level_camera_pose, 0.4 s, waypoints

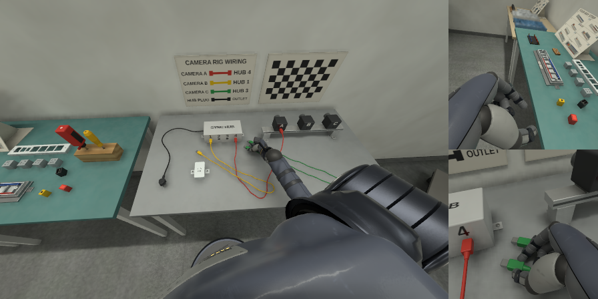R 146 677 519, -56 76 31, 49 0 87, 2, tips 15 35 124, 16 61 125, 7 44 68, -9 40 60, -21 39 54. L -635 439 24, -16 68 71, 98 0 21, 16, tips 15 -25 124, 15 -69 126, 6 -43 74, -10 -41 66, -21 -39 60. Base. Head -27 53. Camera 693, 0 80 60, 100 0 0
R536669380444576531549500587002t500500500i500500500m500500500r500500500l500500500 L341610256484568571598500521016t500500500i500500500m500500500r500500500l500500500 B500500500 E500500

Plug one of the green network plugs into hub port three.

R536662379446577534553500585000t502516495i502484494m500500496r500501497l500501498 Lm500500499
